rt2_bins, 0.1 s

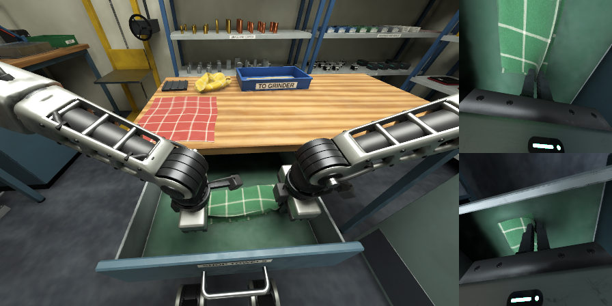R 317 -159 730, 15 0 -99, -99 -2 -15, 8. L 305 58 731, 15 0 -99, -99 -2 -15, 8. Base. Head -3 43. Camera 123 -4 1116, 73 -4 -68, -5 -100 0

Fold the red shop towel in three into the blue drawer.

0 127 128 128 128 128 128 219 127 128 128 128 128 128 219 128 128 128 128 128
